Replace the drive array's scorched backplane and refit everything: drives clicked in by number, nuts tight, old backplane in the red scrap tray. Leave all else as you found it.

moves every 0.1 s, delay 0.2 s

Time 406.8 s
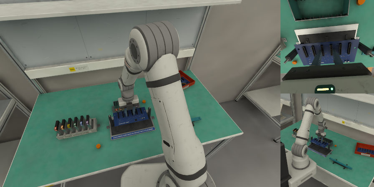C547 R484675364504599488597499524035e505540326

R500505500
hold
hold
R501504499
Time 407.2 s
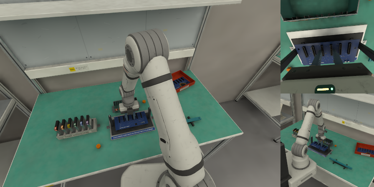C547 R484681364504599488597499524035e504543328

R501510498
R501512499
R500511500
R500510500
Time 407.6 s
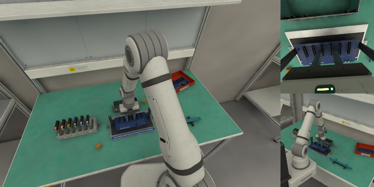C547 R484683364504599488597499524035e503544330

R500510500
R500506500
hold
hold
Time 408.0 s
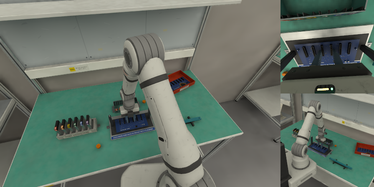C547 R485688364504599488597499524035e502547332

hold
R500501500500500500510
hold
hold
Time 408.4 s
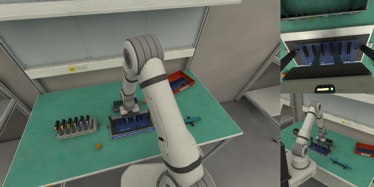C547 R484689364503599488597500524035e502547332

hold
R499499500
R499488501
R498475504500497500500
R496465513501486502500
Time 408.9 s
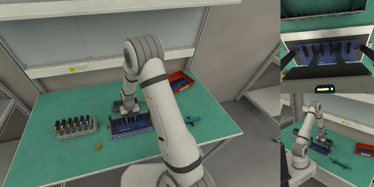C547 R485689364503599488597500524045e502547332

R493463523501473504536
R491477530501461505500
R489494533502453505500
R488504535503449504500
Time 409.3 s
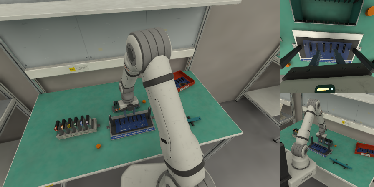C547 R483675370503599490590502544045e505541327

R488505535503449504500
R489505534503450504500
R490505532503452503500
R492504525503461502500
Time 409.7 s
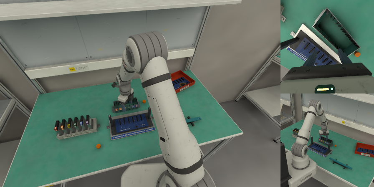C547 R478675384502600495537504593075e503546332

R494502518503473501500
R497501509502486501500
hold
R500500500
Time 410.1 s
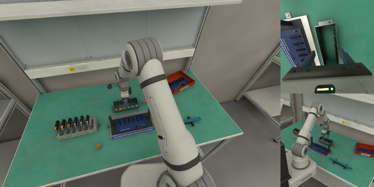C547 R474677396501600499479501598081e502551336

R500499500500500500500
hold
R500501500
R500505500
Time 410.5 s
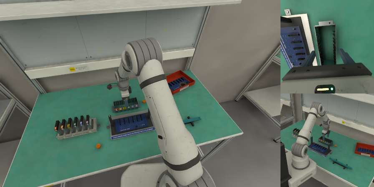C547 R474677396500600499475501597081e502552337

R499511500
R499522500
R500530499
R501522499
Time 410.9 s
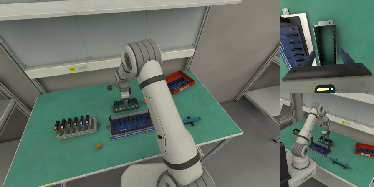C547 R474680396500600499475501597081e501553338

R500507500
R500499500
R500499500500500500479
hold
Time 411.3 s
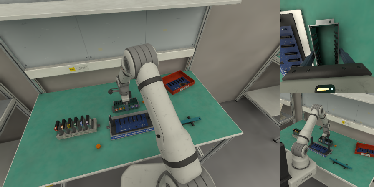C547 R474688396500600499475501597081e500558341

hold
hold
hold
hold
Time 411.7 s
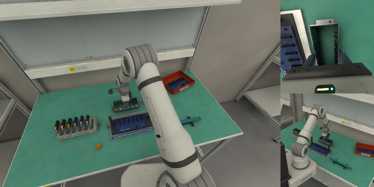C547 R474688396500600499475501597067e500558341

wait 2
R500489499500500500490
R501477497
R504467487
R508464476
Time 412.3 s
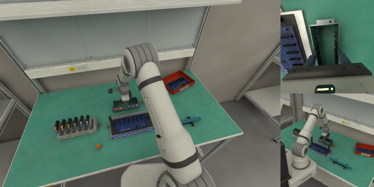C547 R474685396500600499475501597067e500557340

R512475464
R515491456
R516502452
R515505454
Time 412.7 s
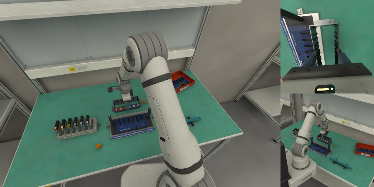C547 R478673384500600500475500597067e504545331

R512505462
R509503473
R505502486
hold
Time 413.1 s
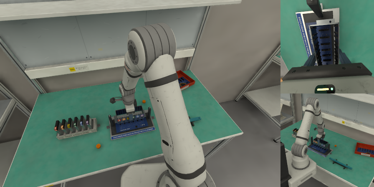C547 R484676365500600499475501597067e506537322

hold
hold
R500504500
R500509500
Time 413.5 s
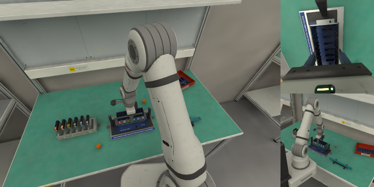C547 R484676364500600499475501597067e506537322

R500511500
R500511500
R500510500
R500509500
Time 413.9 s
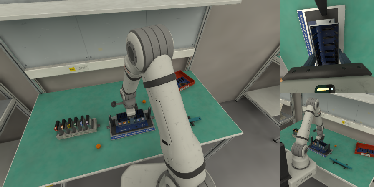C547 R484680364500600499475501597067e505539324

R501506500
hold
hold
hold
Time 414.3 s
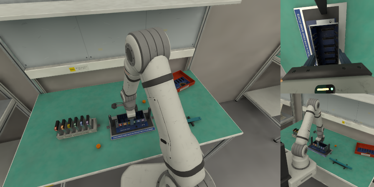C547 R484683364500600499475501597067e504541327

hold
R500501500500500499514
hold
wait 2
R500500499
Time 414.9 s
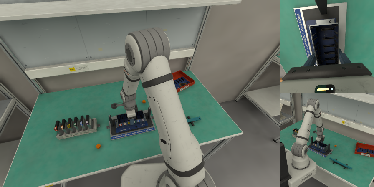C547 R484683364500600499475501597068e504541327

hold
R500498500
R500488500
R500476500
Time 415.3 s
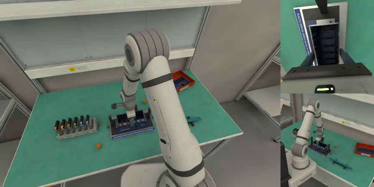C547 R484683364501600499475501597081e503541327

R500462499
R498453499500502500500
R489452498500508500500
R477458496500515500460
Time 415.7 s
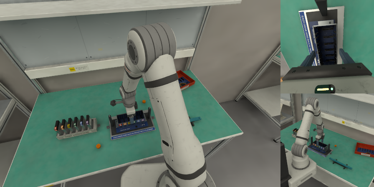C547 R484674364501600499475501597081e507535321

R463475495500525499460
R453491493501533499460
R448502493501536499460
R448505492501537499460
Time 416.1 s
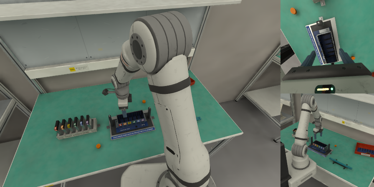C547 R472656363502600500505500600070e504529310

R448505492501537499465
R448505492501537499500
R448505492501537500500
R448505492502536500500
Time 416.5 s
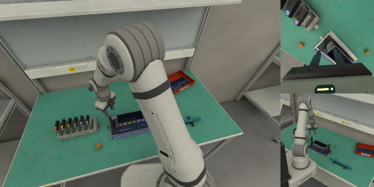C547 R452658359504600500550498586039e495534310

R450505493502536500500
R454506493502533500500
R468511495501524500500
R483514497501513500500
